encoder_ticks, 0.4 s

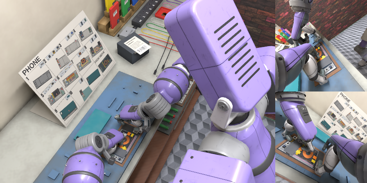R joints 80 39 -86 130 21 -92 87, 412 -61 49, 0 0 -100, 100 1 0, 26, tips 16 19 106, 16 75 108, 6 44 74, -10 40 66. L joints 90 42 -90 102 95 -48 -42, 413 36 19, -4 -1 -100, 5 100 -2, 27, tips 16 -17 107, 16 -74 107, 6 -43 74, -10 -40 66. Torso joints 444. Base. Camera 86 478 1057, 30 -55 -78, -88 -47 0
2957,2490,1075,3523,2289,1007,3035,26,16,19,106,16,75,108,6,44,74,-10,40,66,3068,2522,1022,3210,3127,1502,1566,27,16,-17,107,16,-74,107,6,-43,74,-10,-40,66,444,0,0,2048

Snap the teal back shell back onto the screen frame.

2953,2462,1073,3509,2283,994,3040,26,16,18,106,17,75,108,6,44,74,-10,40,66,3081,2547,1034,3232,3136,1488,1571,25,17,-19,106,16,-74,107,6,-43,74,-10,-40,66,444,0,0,2048
